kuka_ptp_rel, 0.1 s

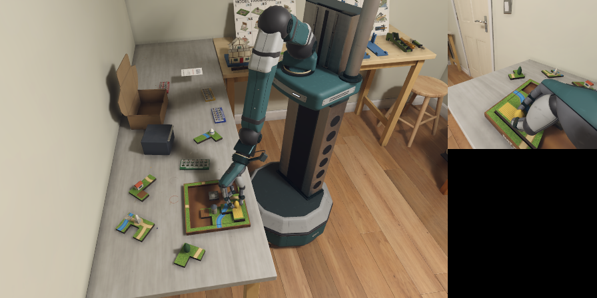R joints -27 53 110 -31 46, 573 301 41, 7 52 -85, 99 -14 0, 8, tips 15 31 124, 15 62 125, 6 45 63. Torso joints 682. Base. Camera 923 820 863, -38 -64 -67, -85 53 -3

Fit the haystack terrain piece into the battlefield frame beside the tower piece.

PTP_REL {A1 -0.03, A2 0.46, A3 -0.27, A4 -0.17, A5 0.02}
GRIP(0.0)
